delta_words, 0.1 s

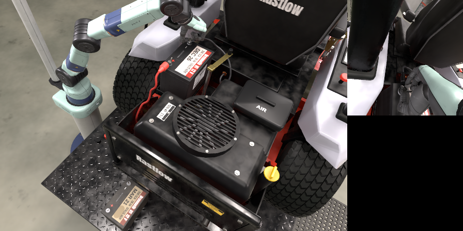R 123 616 762, 0 100 0, 88 0 48, 12, tips 17 28 107, 17 66 107, 6 43 75, -10 40 66, -21 39 59. Camera 1929, 7 83 55, 100 -9 0

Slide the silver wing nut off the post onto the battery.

R right 0 close 1t500502500i500498501m500500500r500500500l500499499
